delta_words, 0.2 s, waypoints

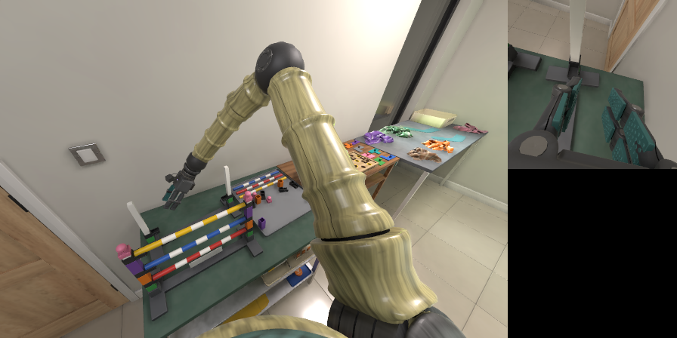R -377 559 540, -59 75 -31, -47 0 88, 42. Base. Camera 745, 0 57 82, 100 0 0

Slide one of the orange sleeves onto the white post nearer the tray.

R right 48 up 10 away 94 tipaway 2 cw 12 tipright 4 B501500499
